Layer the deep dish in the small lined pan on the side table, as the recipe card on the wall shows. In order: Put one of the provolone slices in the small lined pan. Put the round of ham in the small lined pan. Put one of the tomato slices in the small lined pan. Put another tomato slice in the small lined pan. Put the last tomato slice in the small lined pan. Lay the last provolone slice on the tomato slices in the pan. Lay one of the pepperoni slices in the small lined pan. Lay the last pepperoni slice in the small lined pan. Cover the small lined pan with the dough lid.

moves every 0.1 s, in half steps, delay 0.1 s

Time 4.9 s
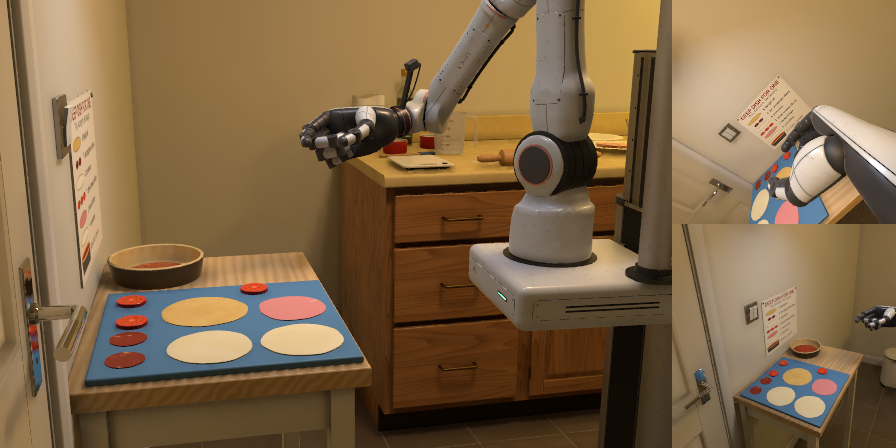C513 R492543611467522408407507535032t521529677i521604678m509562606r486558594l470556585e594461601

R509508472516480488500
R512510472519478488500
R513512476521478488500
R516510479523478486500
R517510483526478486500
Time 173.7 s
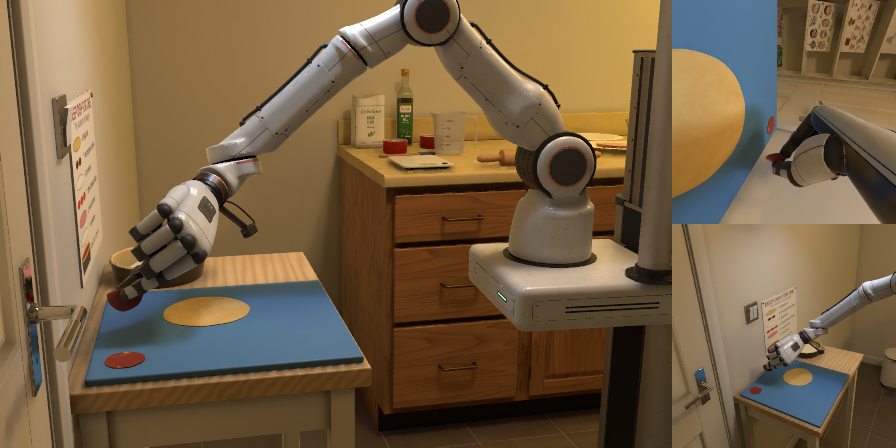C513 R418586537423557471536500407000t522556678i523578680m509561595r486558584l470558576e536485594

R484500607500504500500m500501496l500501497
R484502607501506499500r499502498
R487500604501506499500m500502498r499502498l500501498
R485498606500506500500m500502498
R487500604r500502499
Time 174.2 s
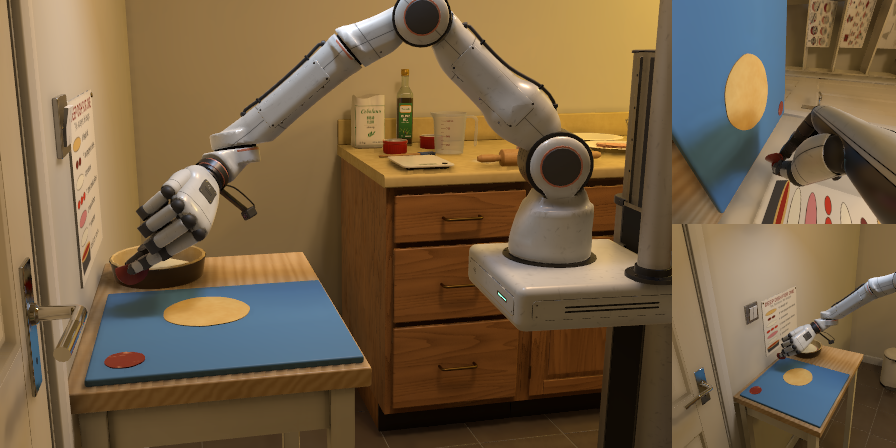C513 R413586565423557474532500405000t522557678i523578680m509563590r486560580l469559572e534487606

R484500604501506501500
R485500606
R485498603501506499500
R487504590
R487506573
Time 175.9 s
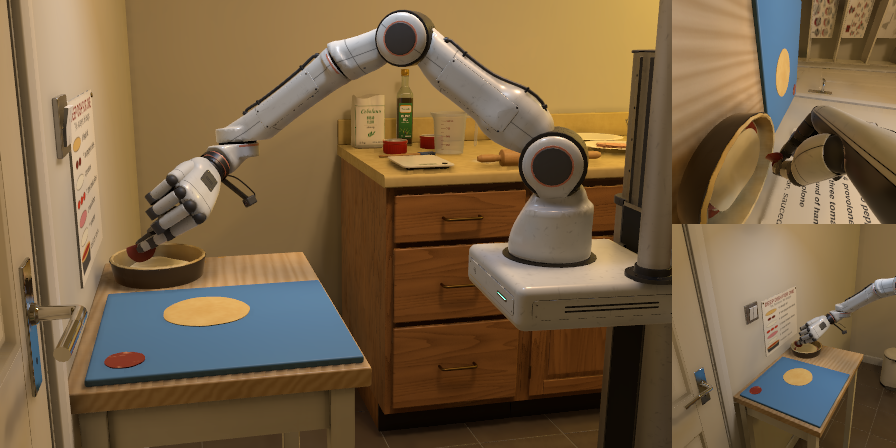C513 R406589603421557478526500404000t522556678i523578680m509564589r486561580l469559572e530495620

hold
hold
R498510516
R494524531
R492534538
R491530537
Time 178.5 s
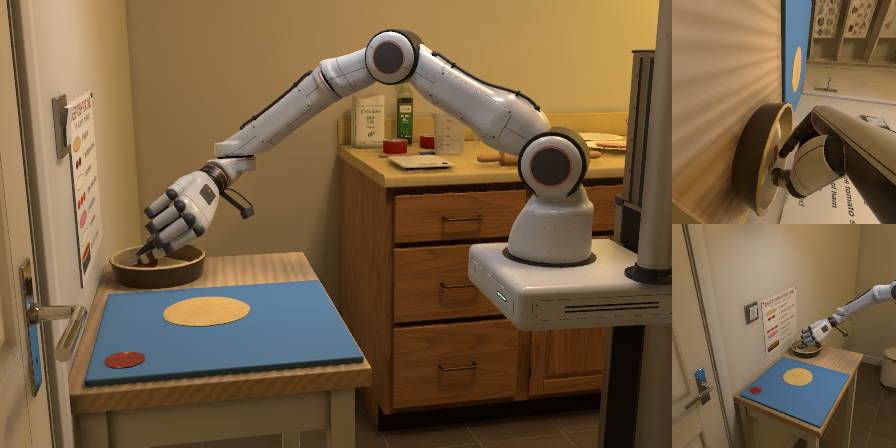C513 R404597613421557478526500404009t521545676i522588678m509562605r486557594l470556585e526503626

R501474499t500492500i500507500m499500501
R502452496500498500500i500507500
R506434477
R512434452500498500500
R519454424500498500500
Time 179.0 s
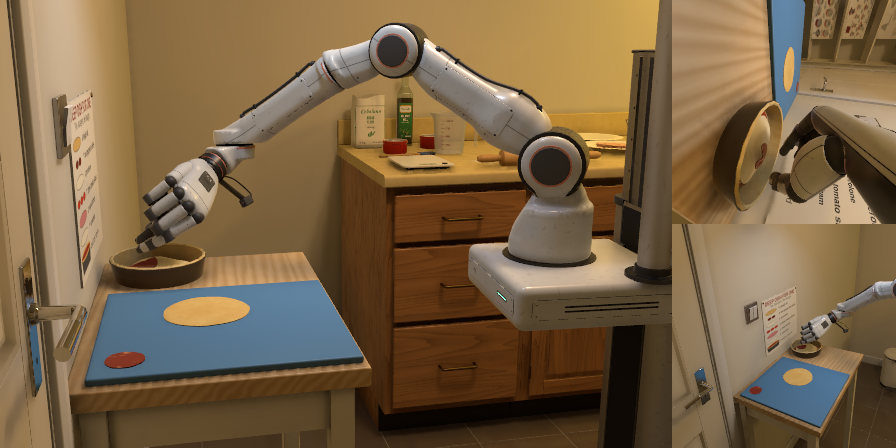C513 R404587609421557478527500404020t521537676i522595678m508562606r486557594l470556585e530496622

R522484407500496500500i500501500
R522500399
R522502399500496500500
R522502399
R522502399499496501500
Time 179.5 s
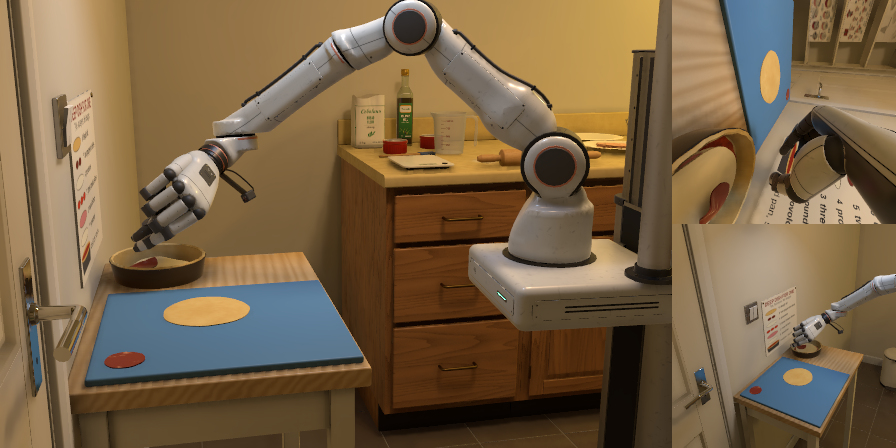C513 R410584584422558476530501404020t521537676i523595678m508562606r486557594l470556585e534488611

R525500399499494501500m499500500
R525500399
R523500400499496499500i500501500
R523502400499494499500m499499500
R522502399i501500500
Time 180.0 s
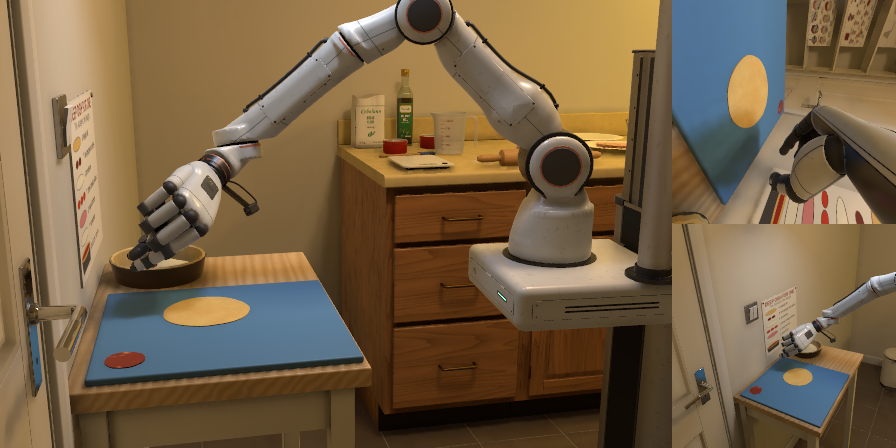C513 R415585556423558474533500405021t521537676i523595678m507562606r486557594l470556585e536484600

R522502401499496501500
R522500401499494501500m499500499
R523500400i501501500
R523504400499496501500
R523508400499496501500i501501500
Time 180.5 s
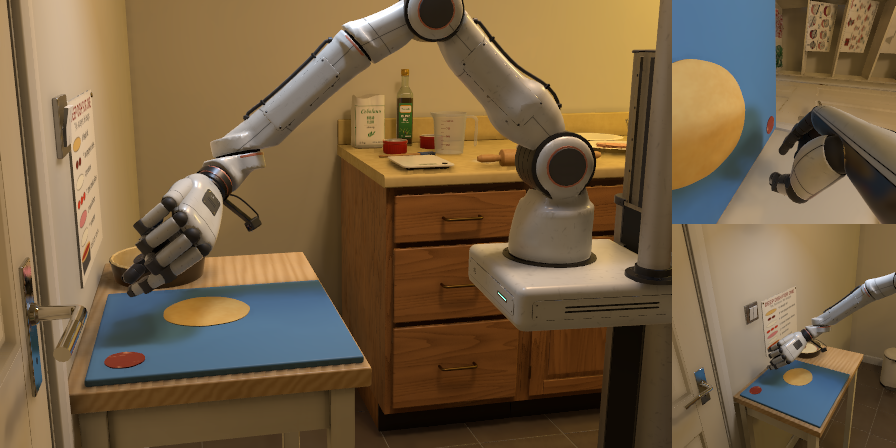C513 R421586529424558471536500407020t521537676i525595678m506562606r486557594l470556585e538483589

R522518410
R520524417500496500500
R514520442
R509514466
R505504487
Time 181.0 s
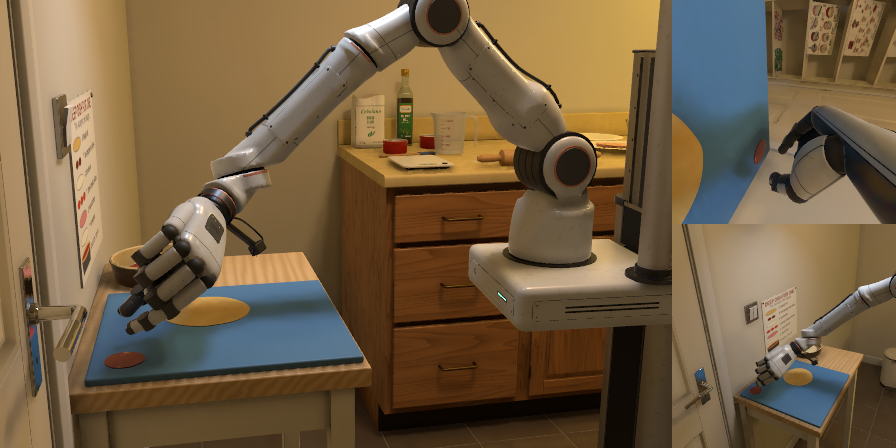C513 R426591507424558470538501407021t521537676i526596678m506562605r486557594l470556585e537486580

R501500499
hold
hold
hold
hold
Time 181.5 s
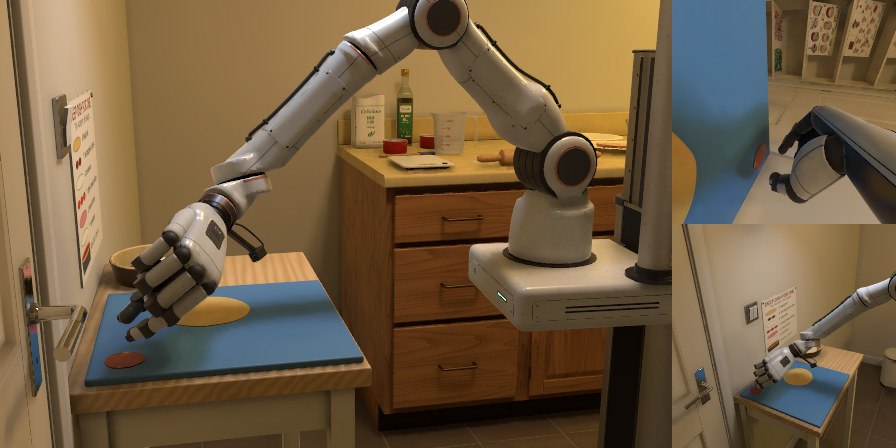C513 R426592506424558469538500408021t521537676i526596678m506562605r486557594l470556585e537487580

R501498504
R503498506
hold
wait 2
R494516503
R490534501
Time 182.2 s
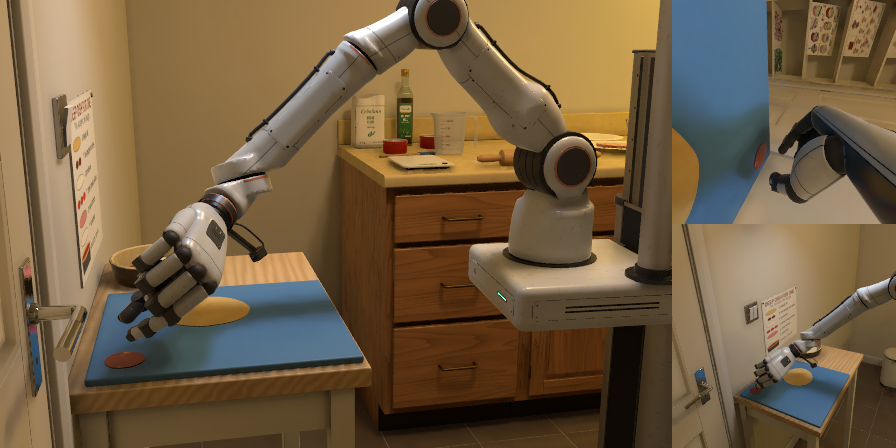C513 R426592507424557469538500408021t521537676i526596678m506562605r486557594l470556585e536487580

R491540503
R496532501499500501500
R500526503
R500520503
Ri499500500
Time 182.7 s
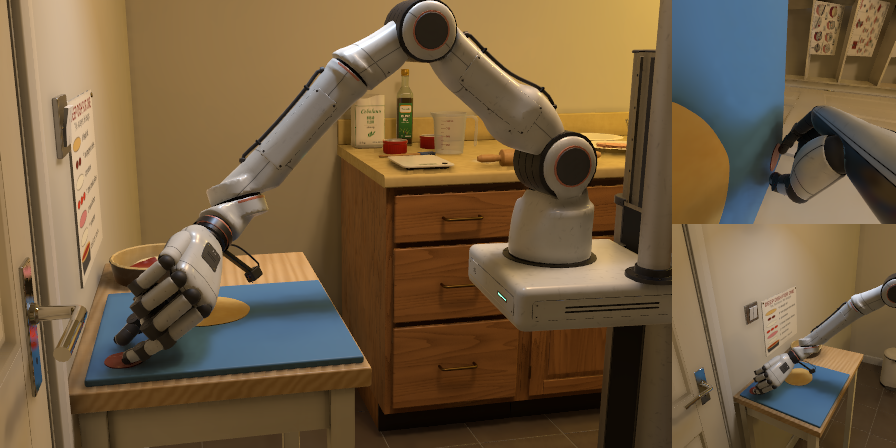C513 R424601507424557468538500408020t521537676i525596678m506562605r486557594l470556585e531492579

Ri498500500m501500500
hold
Ri497500500m501500500
Rt500502500
R500502500t500504500i499497500m501500500
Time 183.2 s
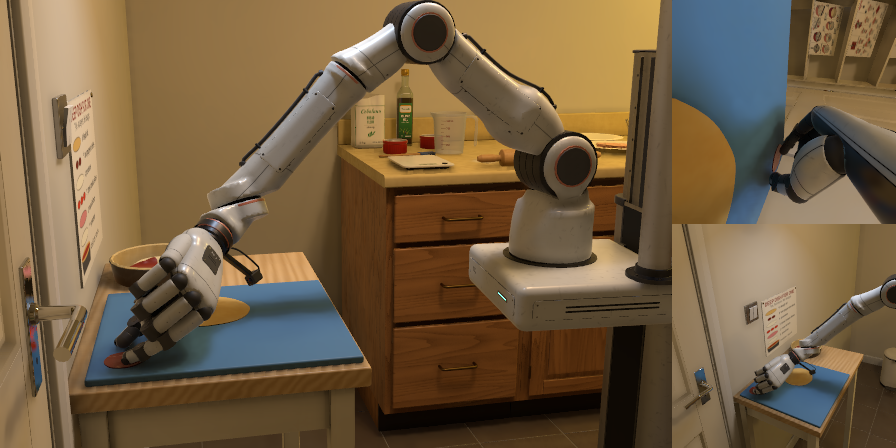C513 R424602507424557468538499408020t521537676i522596678m507562605r486557594l470556585e531493579

R500498500
Rt501504500
Rt500503500i500496500
Rt500503500
Rt500503500i500496500
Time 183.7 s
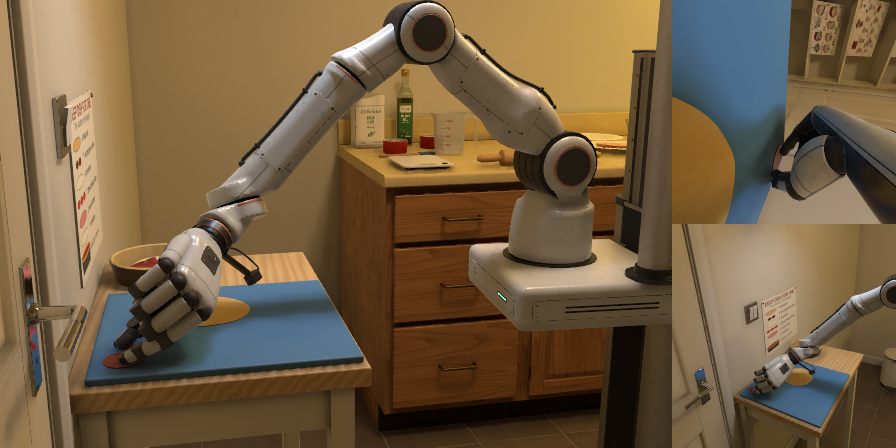C513 R424602507424557468538500408014t521543676i522594678m508561605r486557594l470556585e531492579

Rt500503500i500495500
Rt500503500i500495500
Rt500503500i501494500
Rt500503500i501493499
Rt500503500i501492499
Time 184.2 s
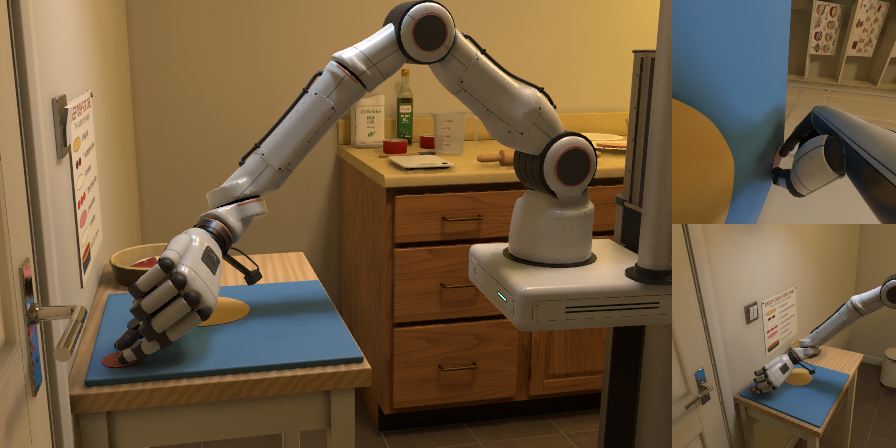C513 R424601507424557468538500408007t522547676i522590679m508561605r486557594l470556585e531492579

Rt500503500i501493499
Rt500503500i501494500
Rt500503500i501494500
Rt500504500i501494500
Rt500504500i501492499
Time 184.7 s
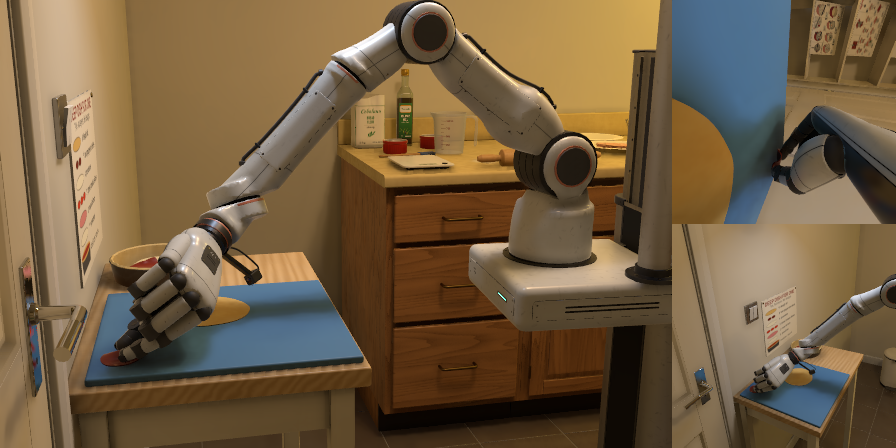C513 R424601507424557468538500408000t521551676i523583679m508562605r486557594l470556585e531492579

Rt500504500i501492499
Rt500504500i501492499
Rt500504500i501492499
R503500503t500505500i500497499
R503488503t500506500
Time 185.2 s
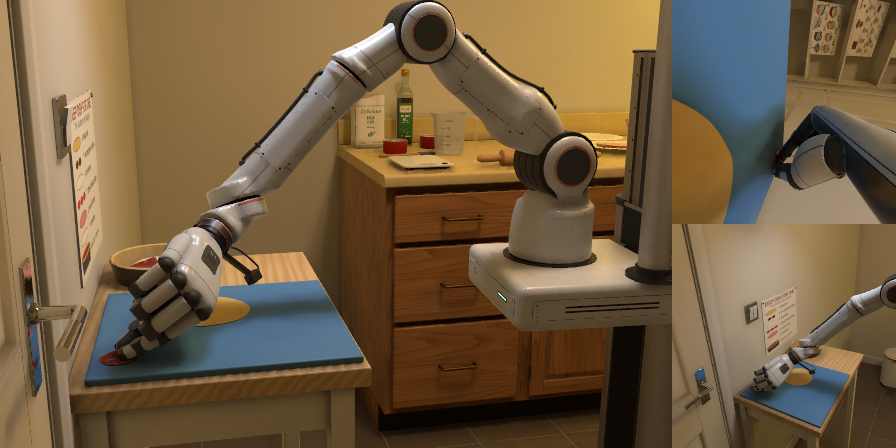C513 R424601507424557468538500408000t521555677i523578680m508562605r486557594l470556585e531492579

R503472503t500507499
R503446503500502500500t500507499
R505432511500504500500t501507497i502489497m500500499r500500499l500500499
R503436544t501513495i503483495m501500496r500500496l500500496
R503456578500502500500t502517493i504478493m501500495l501500496
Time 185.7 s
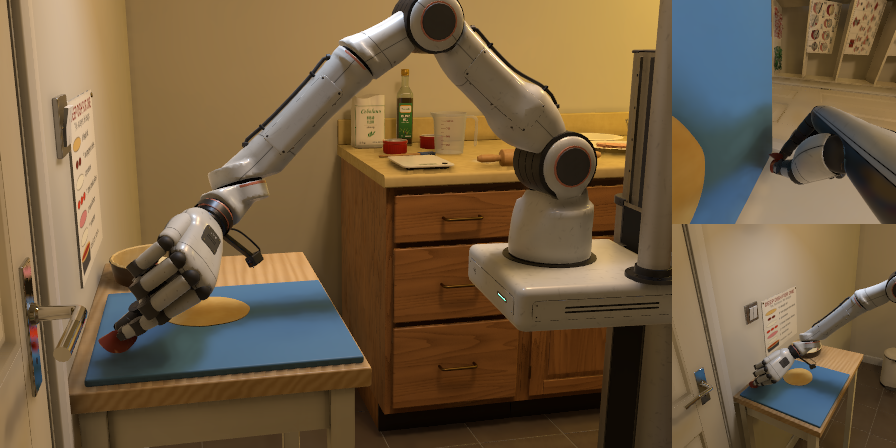C513 R424590508423557470537500407000t521558677i523579679m508562604r486557593l470556584e538485582

R498476599499502499500m500500495r500500496l501501496
R499492603t501519494m500500495r500500496l501501496
R499500606501504499500m500500496r500500496
R499500606m500500496r500501496l500501497
R499500609500504500500m500500496r500501496l500501497
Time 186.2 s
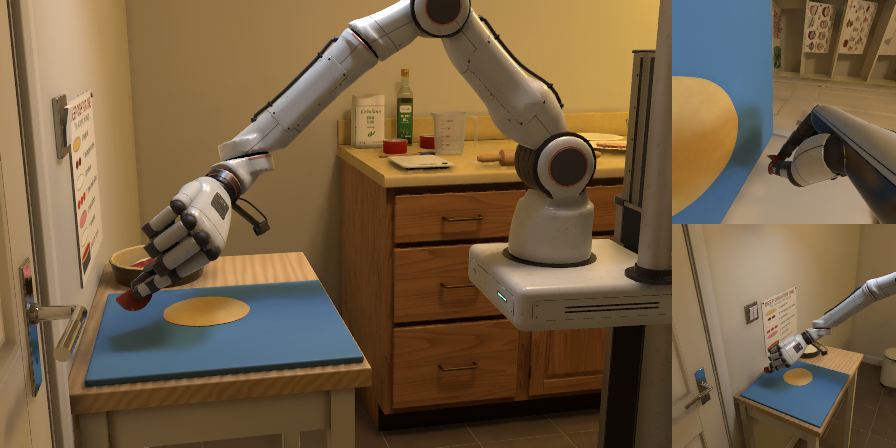C513 R424585535423557472534500406000t522557678i524577679m509562596r486557586l470557578e540481593

R499502609500504500500m500500496r499501496l500501497
R498500607501504499500m500500496r499501496l500501497
R498500607501506499500m500501497
R498500607m500502497r500502498l500501498
R499500606503504500500
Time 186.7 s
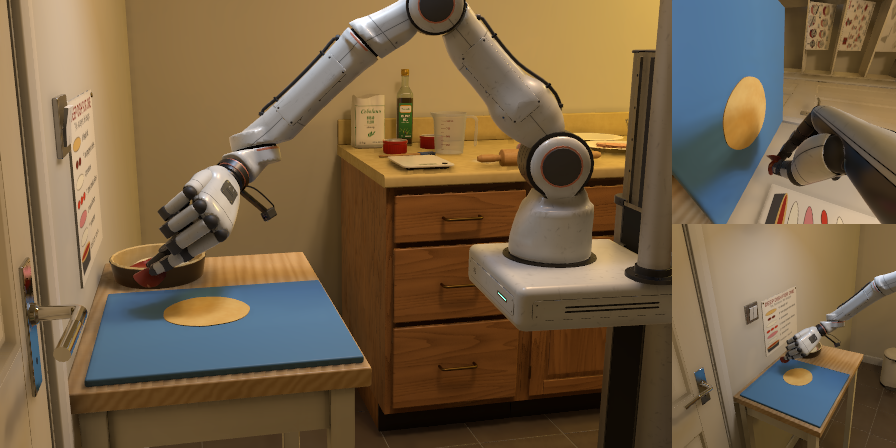C513 R423586563422557474531499405000t522557678i524577679m509563590r486559581l469559573e540481605

R499500606503504500500r500502499
R499500606500506500500
R499502606
R499502606501504499500
R498502590
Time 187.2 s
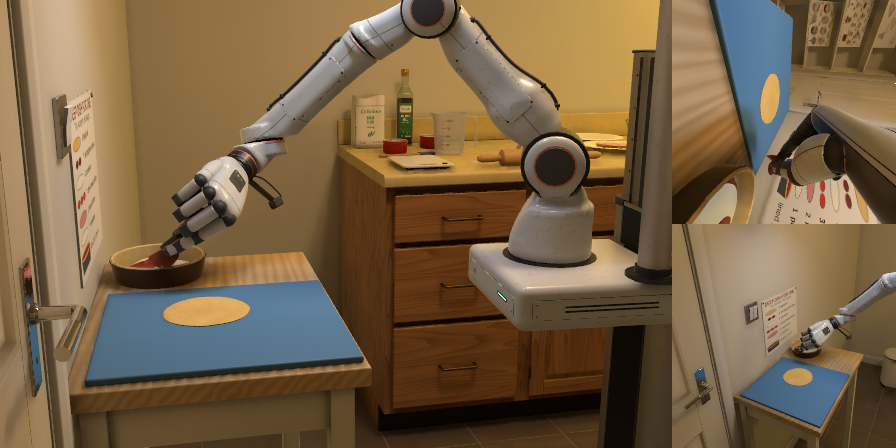C513 R422586591421557476529499404000t522557678i524577679m509564589r486560580l469559572e540483616

R498506574
R498512552
R496512537
R498508516501502501500
hold
